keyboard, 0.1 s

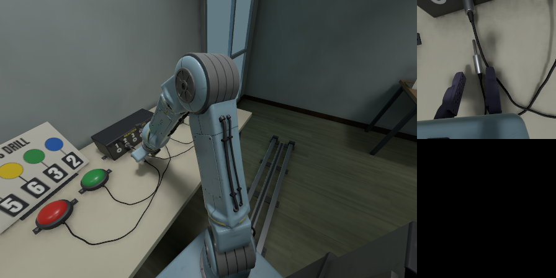R -278 504 492, -50 80 33, 54 -1 84, 33. Base. Camera 557, 0 65 76, 100 0 0

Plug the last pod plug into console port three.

-
